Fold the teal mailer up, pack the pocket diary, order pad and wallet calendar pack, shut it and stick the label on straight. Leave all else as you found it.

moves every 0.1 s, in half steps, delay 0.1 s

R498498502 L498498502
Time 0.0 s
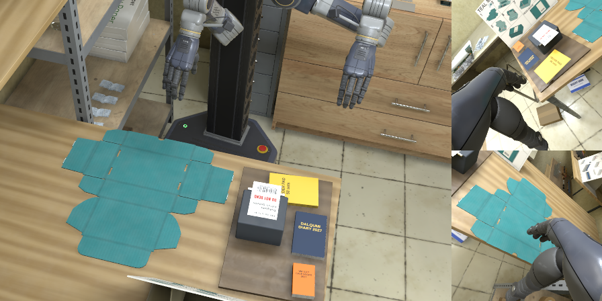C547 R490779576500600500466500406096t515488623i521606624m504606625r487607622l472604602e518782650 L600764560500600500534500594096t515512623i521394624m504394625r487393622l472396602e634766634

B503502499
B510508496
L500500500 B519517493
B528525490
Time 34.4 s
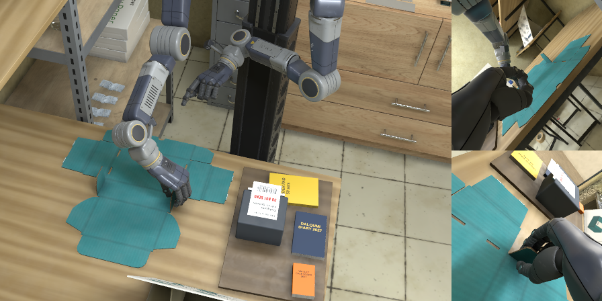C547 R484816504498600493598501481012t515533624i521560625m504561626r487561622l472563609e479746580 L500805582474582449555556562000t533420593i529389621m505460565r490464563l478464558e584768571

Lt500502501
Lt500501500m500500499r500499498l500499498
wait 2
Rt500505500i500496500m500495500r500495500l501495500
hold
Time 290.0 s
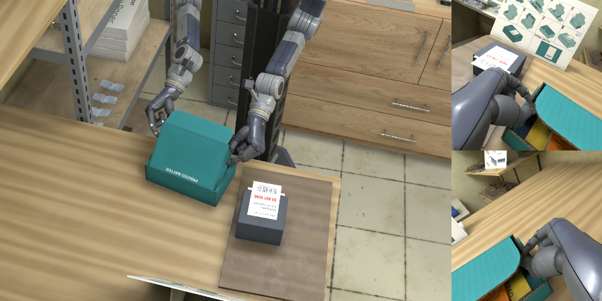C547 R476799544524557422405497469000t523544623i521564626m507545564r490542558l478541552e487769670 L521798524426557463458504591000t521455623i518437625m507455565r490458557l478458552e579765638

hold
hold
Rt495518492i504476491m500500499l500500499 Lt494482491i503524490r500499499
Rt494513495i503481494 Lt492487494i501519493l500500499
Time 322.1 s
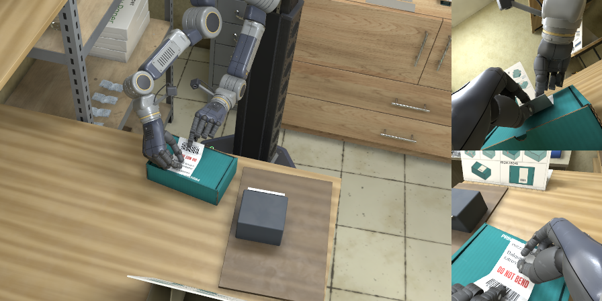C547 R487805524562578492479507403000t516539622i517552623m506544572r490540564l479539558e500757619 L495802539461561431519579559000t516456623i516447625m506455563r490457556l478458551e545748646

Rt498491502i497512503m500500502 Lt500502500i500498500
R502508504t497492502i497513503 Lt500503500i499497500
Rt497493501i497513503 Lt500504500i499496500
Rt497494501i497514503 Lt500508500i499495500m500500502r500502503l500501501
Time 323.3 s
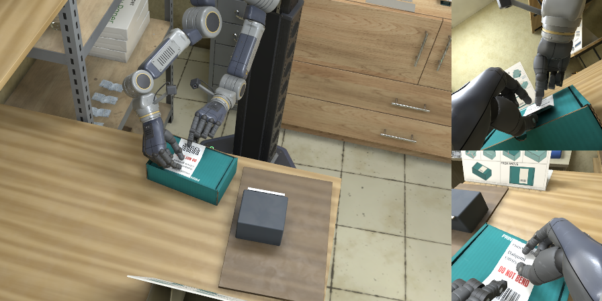C547 R487804524562578492479507403007t515532624i515563626m506544574r490540566l479539559e500756619 L495801539461561431519579558009t515472625i516439625m507457572r490459563l478460557e544747646

Lt500497500m500499502r500500502e477486495
R502516502502500502500i498509501
R502524502 L502500498500500502500t501497499l500501501
R503524506504498503500i498509502 Lr500501501
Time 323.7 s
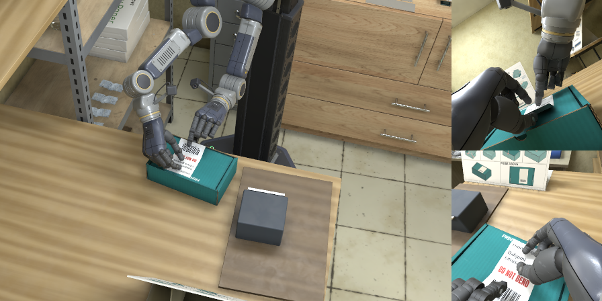C547 R487804523562578491478507403006t515532624i516561625m506544574r490540566l479539559e500756618 L495801539461561431519579559007t515470625i516439625m507456574r490459565l479460559e541746645

L502502500
Lt500499500
Ri496511502 L502500500t500499500
hold
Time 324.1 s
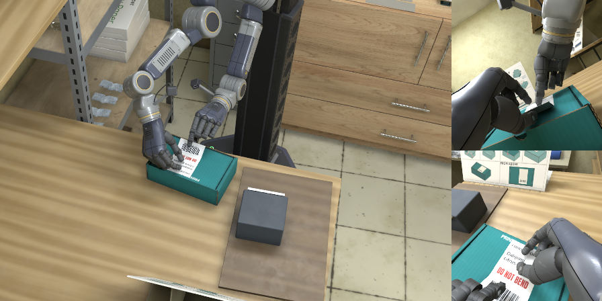C547 R487804523562578492479506403005t515532624i516560625m506544574r490540566l479539559e500756618 L495802539460560431518579559005t516468624i516439625m507456574r490460566l479461560e541746645

hold
Ri496512502 L505500505
Ri496512503 L508500513t499500500
Ri496513503 L509498519
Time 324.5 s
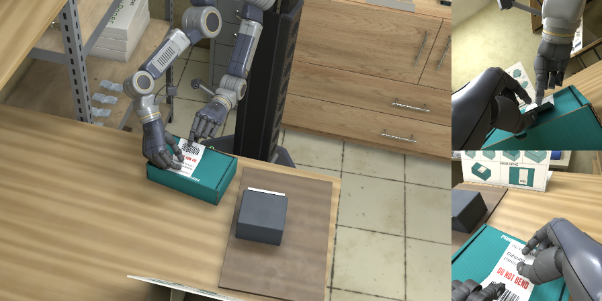C547 R487804523562578492479506402005t515532624i516559625m506544574r490540566l479539559e500756618 L496802540460561431518579559006t516468625i516439625m507456574r490460566l479461560e542746646

R503522510i496514503 L511496523
L514494532t499498499e505486524
R503522510504500501500i495520503 L515492540e506482529
R501520506i494524504 L519490540e513484535
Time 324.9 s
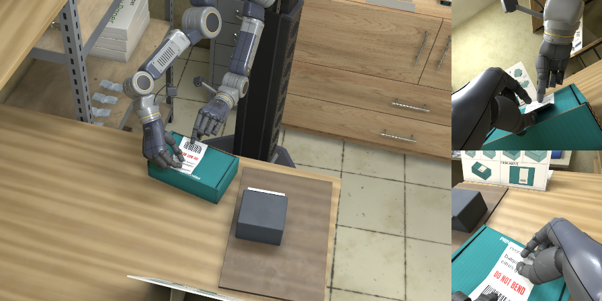C547 R487804523562578492479507402002t516532624i517553624m506544574r490540566l479539559e500756618 L498802544460560431518579558005t514468624i516439625m507456574r490460566l479461560e543743651

Ri494525503 L526490529t500501500e514488530
Ri494525503 L539480503e509488521
Ri494526503 L553470477e499490510
Ri494526503 L564466463e496494502
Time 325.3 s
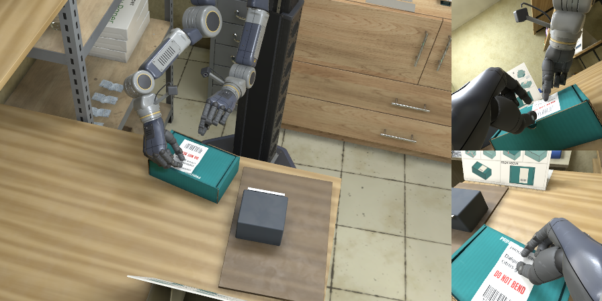C547 R487804524562578492479507403003t515532624i516556624m506544574r490540566l479539559e500756618 L505797549460560431518579558005t514467624i516439625m507456574r490460566l479461560e545741656

Ri494527503 L568464461e500502500
Ri494529503 L556468468e506506499
Ri493530503 L537480477e504504498
Ri493531503 L519490488e498500496
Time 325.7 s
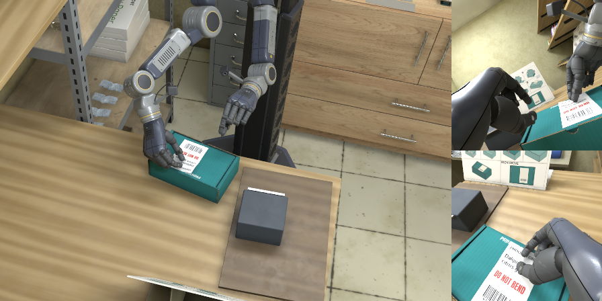C547 R487804524562578492479507403003t515532624i516556624m506544574r490540566l479539559e500756618 L519790542460560431518579559005t514468624i516439625m507456574r490460566l479461560e546741656

Le496500499
Ri493533502 L499502496
Ri493533502
Ri493533502
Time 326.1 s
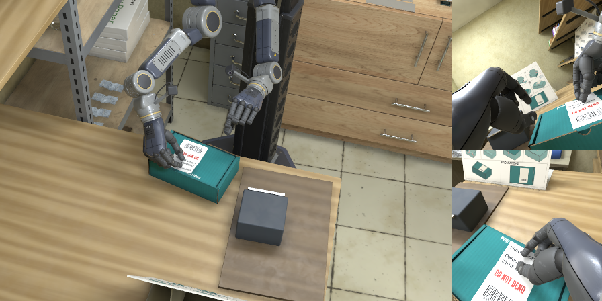C547 R487804524562578492479507402004t515532624i516557624m506544574r490540566l479539559e500757619 L520789541460560431518579558005t514468624i516439625m507456574r490460566l479461560e545741655

Ri493533502
L497504494
Ri493534501 L497506492
L499506490
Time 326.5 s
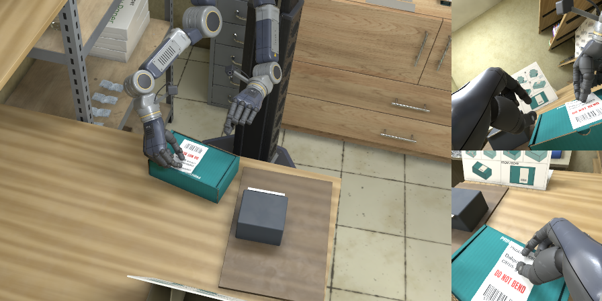C547 R487804524562578492479507402004t515532624i516558625m506544574r490540566l479539559e500757619 L520789541460560431518579558005t514468624i516439625m507456574r490460566l479461560e545742655

Ri493534501
L499502494
Ri493530501
Ri493529501
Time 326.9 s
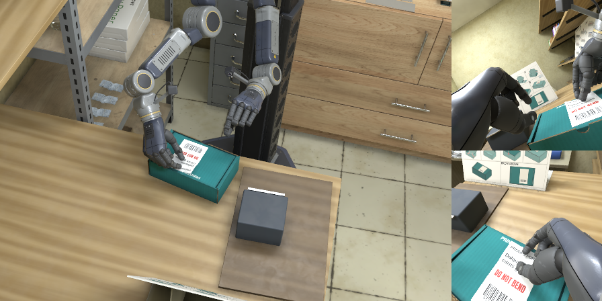C547 R487804524562578492479506402006t515532624i515562625m506544574r490540566l479539559e500757619 L520790541460560431518579558005t514468624i516439625m507456574r490460566l479461560e545742655

Ri494528502
Ri494527502
R502514502i494526502
R502500502i494525501
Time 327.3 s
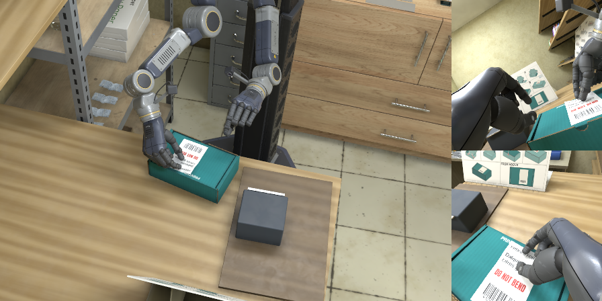C547 R487803524562578491479506403007t515532624i515564626m506544574r490540566l479539559e500757619 L520790541460560431518579558005t514468624i516439625m507456574r490460566l479461560e545742655

R505494505i495521500
R510488515i499499499
R519486536i502480499
R525494555i503477498
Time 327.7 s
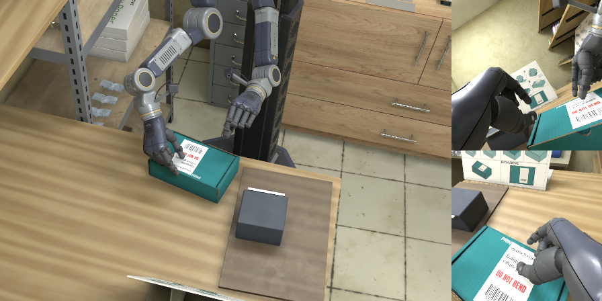C547 R488802526561579493479508403016t515532624i512582627m507544574r490540566l479539559e502759623 L519790539460561431518579559005t514468624i516439625m507456574r490460566l479461560e545742655

R523506551i502483498
R514514532i501492499
R506522513
R502524504
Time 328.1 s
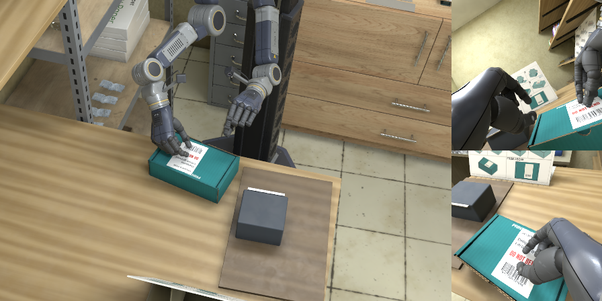C547 R492803535561579493479508403006t515532624i515562626m507544574r490540566l479539559e503763631 L520790540460560431518579559005t514468624i516439625m507456574r490460566l479461560e545742655

R500518502
hold
R503504508i499504501
R503490508i498505501
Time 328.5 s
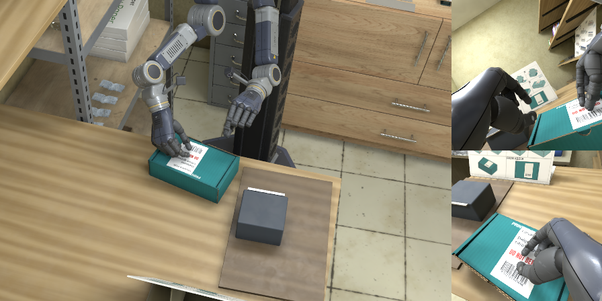C547 R492804534562578492478507403004t515532624i516559625m507544574r490540566l479539559e503763631 L520790540460561431518579559005t514468624i516439625m507456574r490460566l479461560e545742655

R510484517
R516486530
R519498538i500499500
R517508534
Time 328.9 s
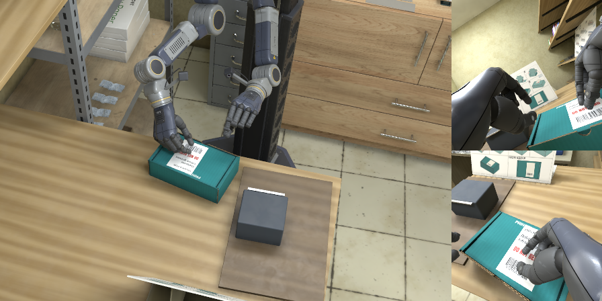C547 R494802539561579493479508403006t515532624i515563626m506544574r490540566l479539559e503765638 L520790540460561431518579559005t514468624i516439625m507456574r490460566l479461560e545742655

R511518521
R505524507e504498503
R502518500
R502516504
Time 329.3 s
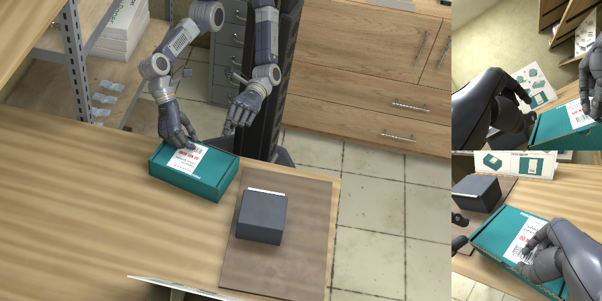C547 R496805542562578492478507403004t515532624i516559625m506544574r490540566l479539559e504766641 L520790540460561431518579559005t514468624i516439625m507456574r490460566l479461560e545742655

Ri499504501
hold
Ri498506501
hold
Rt500497500i497510501 Lt500503500i499496500
R503502506t500489500i497520501 L506498499t501512500i499488500
R501488506t501483500i498530500 L514494496t500518500i499482500
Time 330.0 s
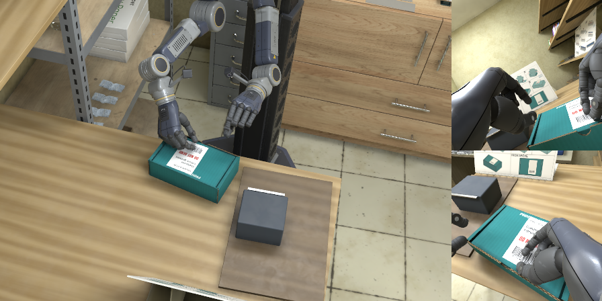C547 R496805542562578492479507403006t515531624i516559624m506544574r490540566l479539559e504766641 L520790540460561431518579559007t514469624i516437625m507456574r490460566l479461560e545742655

R486474504t500485500i498531500 L525490491
R468464504i500519499 L539486487t500508500e509512495
R444454505i501498500 L549484486e509512493
R424446506t500499500i501490501 L550484483e517518492
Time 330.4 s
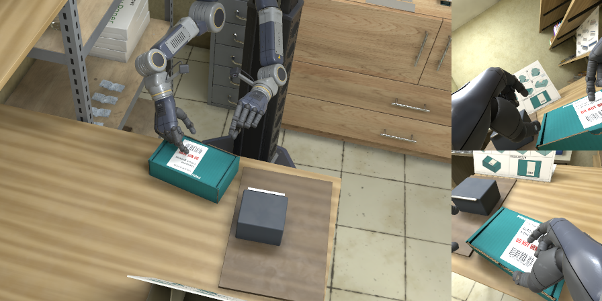C547 R491799543561579493479508403038t515515624i514592624m506544574r490540566l479539559e503765637 L526788537460561431518579559032t515485624i515421625m507456574r490460566l479461560e548745654

R414446507i501489501 L548484484e521520493
R416446505 L546484484e511516489
R434456505 L535488489e502512488
R456472504 L523492493500500500500e503508492
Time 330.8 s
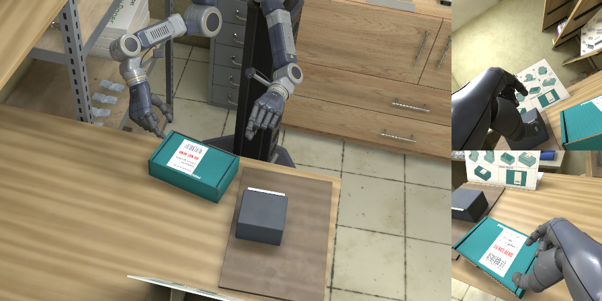C547 R472787544561579493478508403033t515514624i515580625m506544574r490540566l479539559e498761625 L536784533460561431518579559032t515486624i515420625m507456574r490460566l479461560e551748652

R478486505 L512496498
R494494503
R502498502
hold
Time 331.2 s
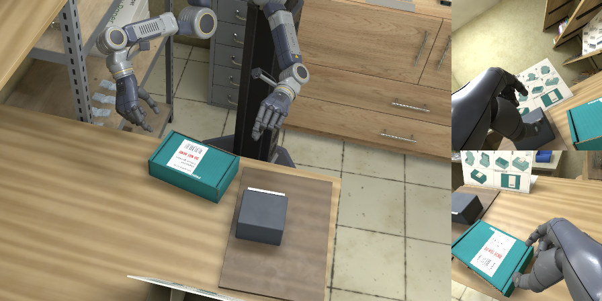C547 R468784544561579493479508403033t515514624i515580625m506544574r490540566l479539559e497760623 L538784533460561431519579559032t515486624i515420625m507456574r490460566l479461560e551748652

hold
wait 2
L503496506
hold
hold
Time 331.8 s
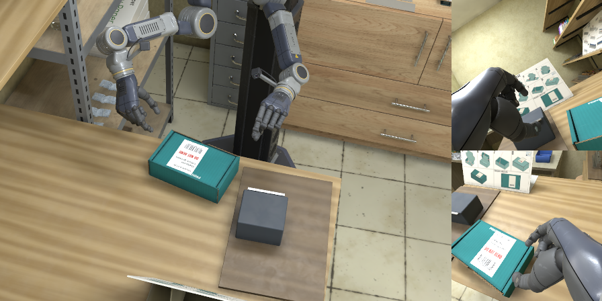C547 R468785544561579493479508403033t515514624i515580625m506544574r490540566l479539559e497760623 L539783533460561431519579559032t515486624i515420625m507456574r490460566l479461560e551748652

hold
L502500502
hold
hold
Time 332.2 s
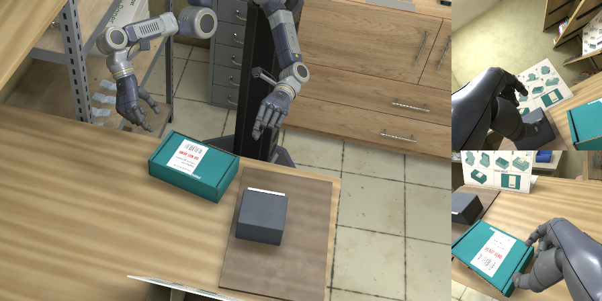C547 R468785544561579493479508403033t515514624i515580625m506544574r490540566l479539559e497760623 L539784533460561431519579559032t515486624i515420625m507456574r490460566l479461560e551748652

hold
hold
hold
hold
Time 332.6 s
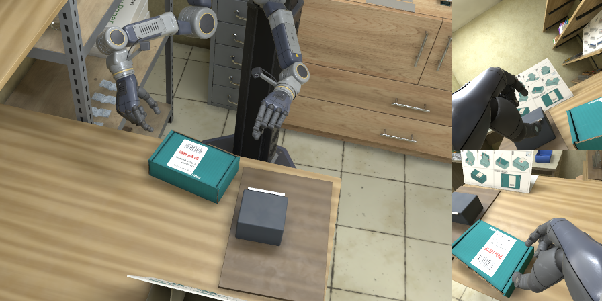C547 R468785544561579493479508403033t515514624i515580625m506544574r490540566l479539559e497760623 L539784533460561431519579559032t515486624i515420625m507456574r490460566l479461560e551748652

done
